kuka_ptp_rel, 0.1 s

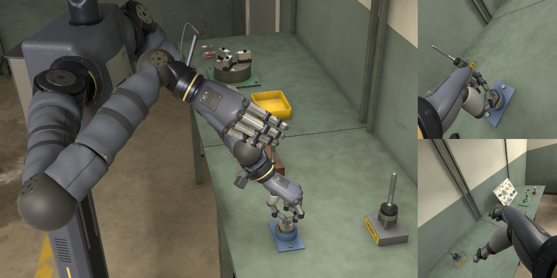R joints 73 70 -45 138 -130 87 -54, 509 -250 506, 63 50 -60, 64 -76 3, 96, tips 15 -12 123, 21 106 124, 4 106 125, -13 107 122, -28 104 102. L joints 36 12 -64 88 4 -69 55, 541 -26 63, 6 -2 -100, -98 19 -6, 0, tips 18 -37 106, 19 -54 108, 7 -45 62, -10 -42 56, -22 -41 51. Torso joints 862. Base. Camera 634 -1154 1023, -21 82 -53, 97 22 -5

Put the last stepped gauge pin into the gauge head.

R: PTP_REL {A1 0.03, A2 -0.04, A3 0.00, A4 0.02, A5 0.00, A6 0.07, A7 0.02}
L: PTP_REL {A1 -0.07, A2 0.00, A3 -0.02, A4 -0.11, A5 -0.07, A6 0.15, A7 0.03}
L: GRIP(0.1)
